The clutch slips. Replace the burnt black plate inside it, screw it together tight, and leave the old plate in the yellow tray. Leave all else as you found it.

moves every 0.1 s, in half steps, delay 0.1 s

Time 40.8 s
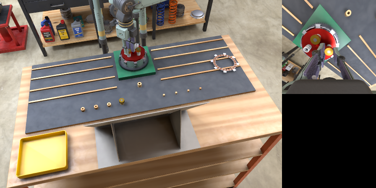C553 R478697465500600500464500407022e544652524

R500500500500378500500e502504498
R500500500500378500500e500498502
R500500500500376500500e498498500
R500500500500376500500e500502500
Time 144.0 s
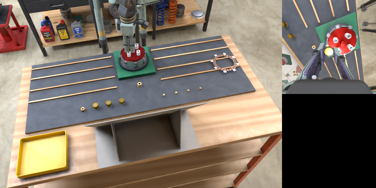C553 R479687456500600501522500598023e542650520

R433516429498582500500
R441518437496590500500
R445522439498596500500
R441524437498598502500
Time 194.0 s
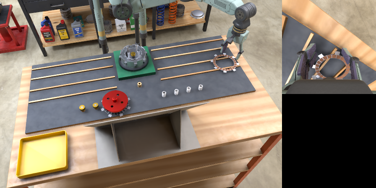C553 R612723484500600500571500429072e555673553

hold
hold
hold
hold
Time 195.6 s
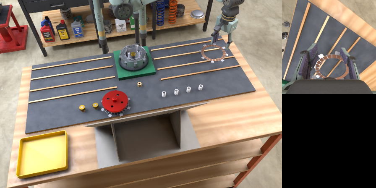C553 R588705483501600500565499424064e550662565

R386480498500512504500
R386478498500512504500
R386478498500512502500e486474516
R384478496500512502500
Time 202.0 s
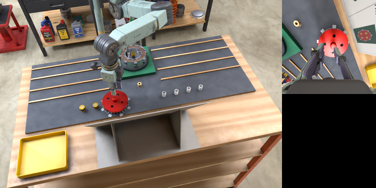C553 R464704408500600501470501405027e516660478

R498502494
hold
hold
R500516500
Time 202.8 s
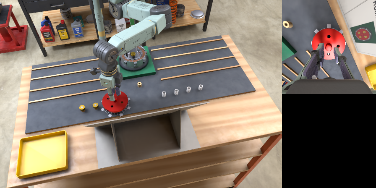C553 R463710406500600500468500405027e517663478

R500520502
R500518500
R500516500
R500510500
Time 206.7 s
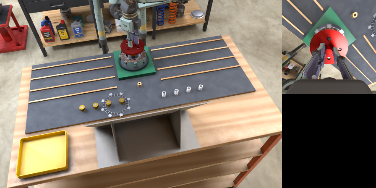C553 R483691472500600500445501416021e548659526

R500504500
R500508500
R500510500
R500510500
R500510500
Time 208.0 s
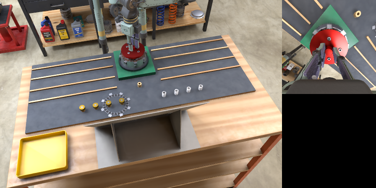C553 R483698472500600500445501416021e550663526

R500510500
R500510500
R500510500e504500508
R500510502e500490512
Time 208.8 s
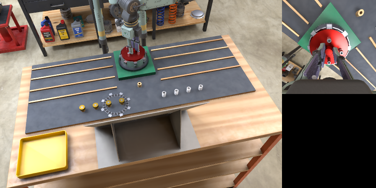C553 R483702472500600500445500416021e550662528

hold
R500500500500500500510
R500500500500500500504
hold
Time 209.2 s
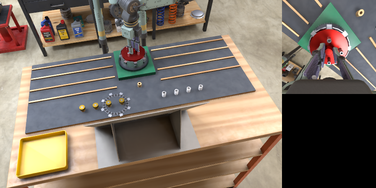C553 R483702472500600500445500416024e550662529

hold
R500494500
R500476500
R506462496500498500500
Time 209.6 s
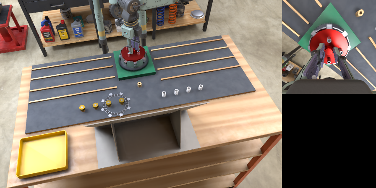C553 R483700472500600500445500416025e550661529

R524458486500492500500
R547468475500486500500
R573486459500482500500
R593502450500478500500e508508520
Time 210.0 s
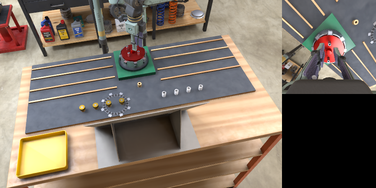C553 R492693467500600500453500412025e550660531

R601512444500478500500e499484530
R605516442500476500500e498484522
R603522442498470498500e500498506
R603528442498464498500e502510494
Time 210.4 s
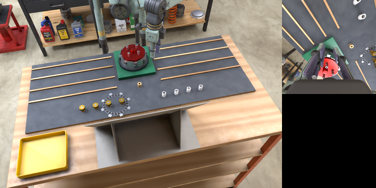C553 R513696455499600501469500405025e550659534

R605532440498464498500
R603532442498470498500
R603532442498472498500
R601532442498472498500
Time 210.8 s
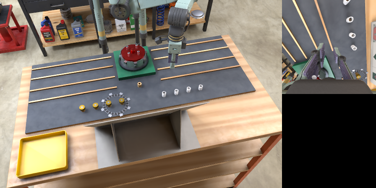C553 R535703443499600501492500400025e550663530

R603534440498470498500
R601532442498472498500
R589528450498476498500
R575524458500478498500
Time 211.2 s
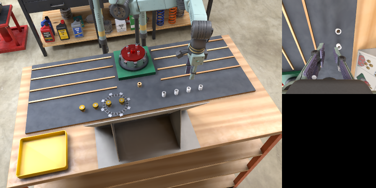C553 R556709432499600500512501401025e549667520

R551518469500484496500
R530510481498492496500
R514504490
hold
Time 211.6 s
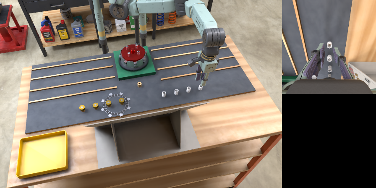C553 R564712427500600500520500402025e547668515

hold
R500500500500498500500
hold
R500500500500500500500
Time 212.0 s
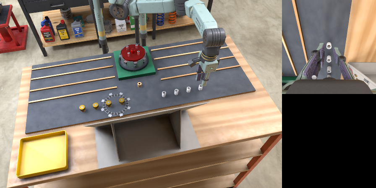C553 R564712427500600500520500402025e548668515

R498504500
R500516500
R500528500
R500530500
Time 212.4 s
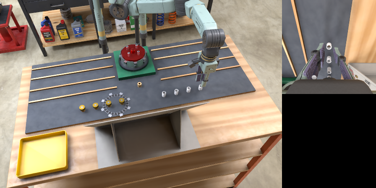C553 R564714427500600500520500402025e548669515

R500524500
R500520500
R500518500
R500516500
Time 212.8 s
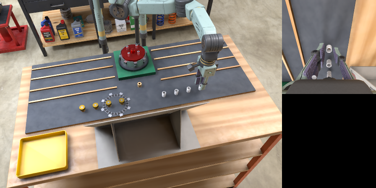C553 R564720427500600500520500402025e549672516

R500512500
R500508500
hold
hold
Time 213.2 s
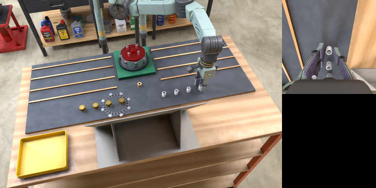C553 R564721427500600500520500402025e549673516

R500500500500500500486
hold
hold
hold
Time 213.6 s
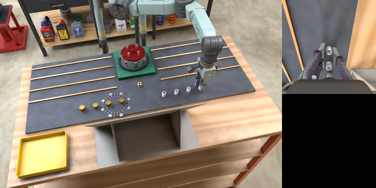C553 R564721427500600500520500402017e549673516

hold
R500500500500500500494
hold
hold
R500482500
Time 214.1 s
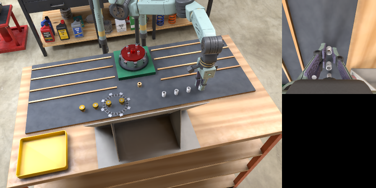C553 R564721427500600500520500402016e549673516

R498462500
R490448506
R480448514500498500500
R459456529500488500500
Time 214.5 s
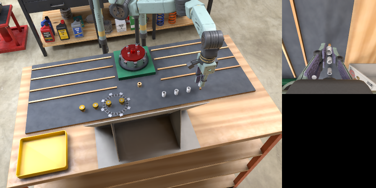C553 R562714428500600500520500402016e548670516

R439466541500478500500
R423468554500474500500
R413468560502472502500
R407466564502472502500
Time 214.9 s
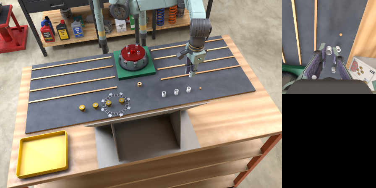C553 R549706437501600499534499406016e550664525

R407466564502472502500
R407468564500472502500
R407468564500472504500
R405466564502470504500
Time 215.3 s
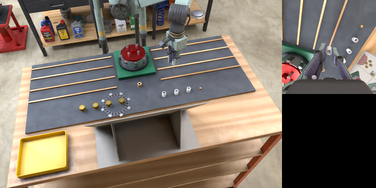C553 R530699451501600499552499415016e549657536

R407466562502468502500e495482526
R407468562502468502500e498492518
R409468562502470502500e502502508
R409468562502474502500e498496504
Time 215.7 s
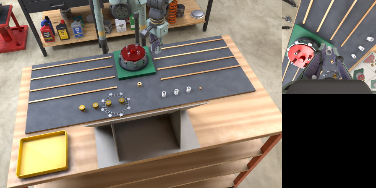C553 R510692464501600499570499429016e548652543

R411468560502478502500e500500494
R423472552502478502500e496492494
R435482543502478502500e498496490
R453504531e506514482
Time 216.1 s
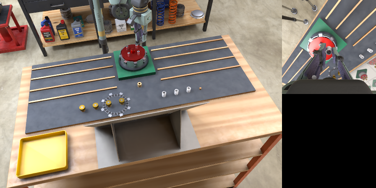C553 R491686477501600500582499443016e547651542

R474526517500496502500e512526486
R488538508e510524494
R496536502
R500530500
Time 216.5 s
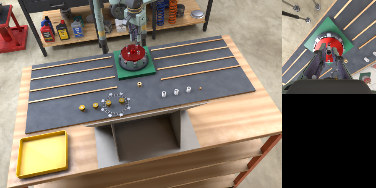C553 R488692479500600500583500445016e549655541

R500524500
R500524500
R500526500
R500524500
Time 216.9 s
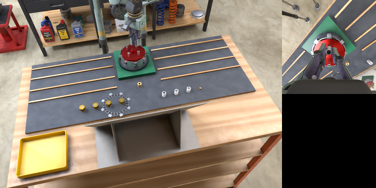C553 R488698479500600500583500445016e550658541

R500520500
hold
R500504500
R500500500
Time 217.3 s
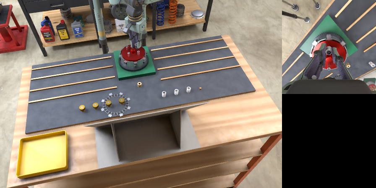C553 R488700479500600500583500445016e551659541

hold
R500500498500500500511
R500500500
hold
hold
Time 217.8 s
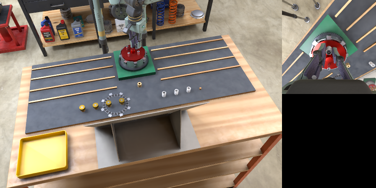C553 R488700479500600500583500445025e551659541

R500496500
R500484500
R502468498
R512460488500504500500
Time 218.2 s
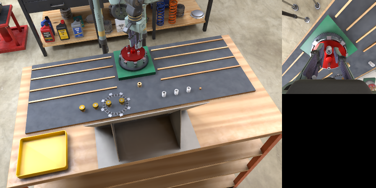C553 R488698479500600500583500445027e550658541

R526460477502508500500
R547478457500516500500
R563498441500522500500e506522480
R575512432500524500500e502506490
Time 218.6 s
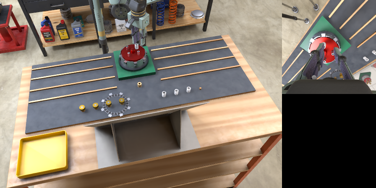C553 R495692473500600500578500438027e550659538

R582516426500526498500e500504486
R584522426498530498500e502514478
R584530426498536498500e500510478
R581534428498536498500e498508476
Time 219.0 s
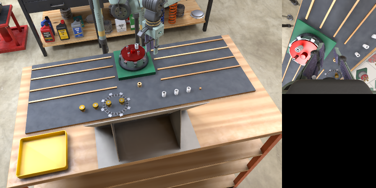C553 R511696458499600501564501424027e551661534

R581534428498532498500
R579536428498530500500
R579538428498530500500e495512458
R579538430498530498500e489498460
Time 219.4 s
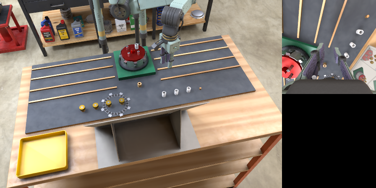C553 R528703443499600501545501411027e550665526

R579534430498528496500
R569532437498526498500
R559528445498522498500
R545520459498516498500
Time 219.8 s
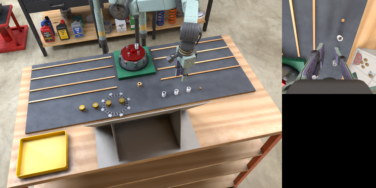C553 R543710429499600501527501404027e548668516

R529514473498512498500
R514508486
hold
hold
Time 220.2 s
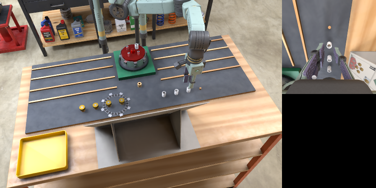C553 R549712424500600501520501402027e547669513

hold
R500514500
R502526500
R502532500
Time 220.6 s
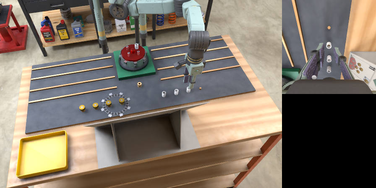C553 R549714424500600500520500402027e547670513

R500526500
R500522500
R500518500
R500516500
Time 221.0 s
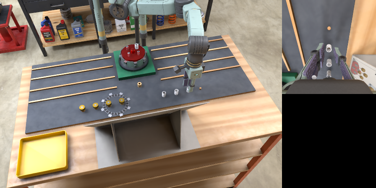C553 R549718424500600500520500402027e548672513

R500514500
R500510500
hold
hold
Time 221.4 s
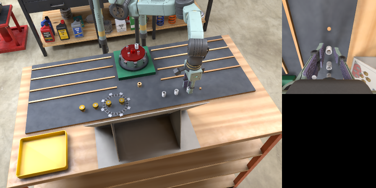C553 R549721424500600500520500402027e549674514

R500500500500500500485
hold
hold
hold
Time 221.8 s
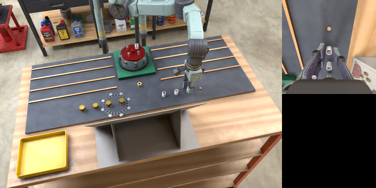C553 R549721424500600500520500402017e549674514

hold
hold
R500500500500500500494
hold
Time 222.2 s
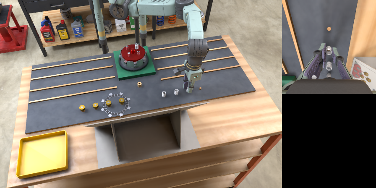C553 R549721424500600500520500402016e548674514

hold
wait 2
R500482500
R498462502
R490446506
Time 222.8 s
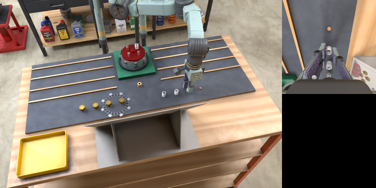C553 R549718424500600500520500402016e548672514

R478444514500498500500
R457452525500488500500
R435460537500476500500
R419464548500470500500
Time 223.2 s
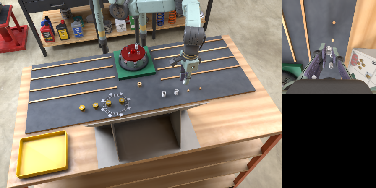C553 R540708429501600500528499404016e548666518

R409460552500468502500
R403458556502468502500
R403458556502468502500
R403460556502468502500
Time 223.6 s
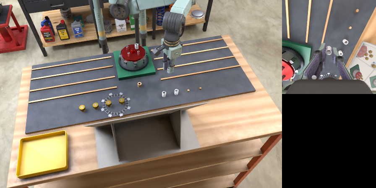C553 R521699440501600499549499413016e547658525

R401458556502466502500
R401460556502464502500
R403462556502464502500e490476506
R401464558500468502500e490480500
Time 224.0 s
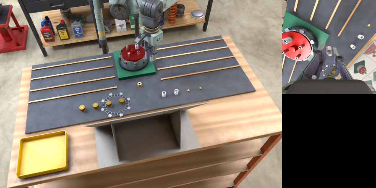C553 R503692451501600500567499426016e545651528

R403468556500474502500e490486490
R411474550502474502500e490490484
R425484542502474502500e488490484
R447504529502482502500e498504482
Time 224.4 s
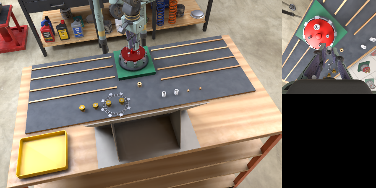C553 R484686462501600500580499440016e543648527

R468524517e508526476
R486536506e512534480
R496538502e510526492
R498532500
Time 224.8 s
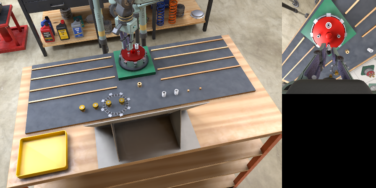C553 R478692465500600500583500444016e544652523

R500526500
R500524500
R500526500
R500526500
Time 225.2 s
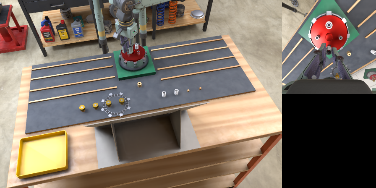C553 R478697465500600500583500445016e545654523

R500520500
R500512500
hold
hold
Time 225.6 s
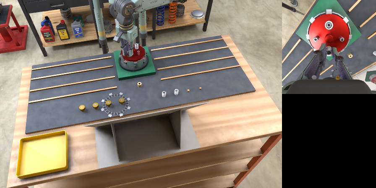C553 R478700465500600500583500444016e546656523

hold
R500500500500500500511
hold
hold
hold
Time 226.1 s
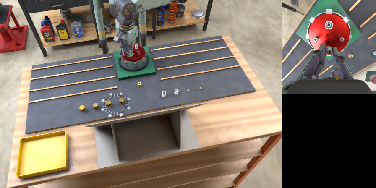C553 R478700465500600500583500445023e546656523

R500490500
R500474500
R508462494500504500500
R520458486500512500500
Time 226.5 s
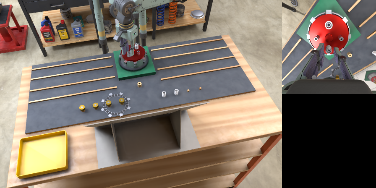C553 R478697465500600500583500444027e545654523

R539470469500528500500
R559490451500546500500
R577508440500556500500e512534490
R585518434500558500500e508522496
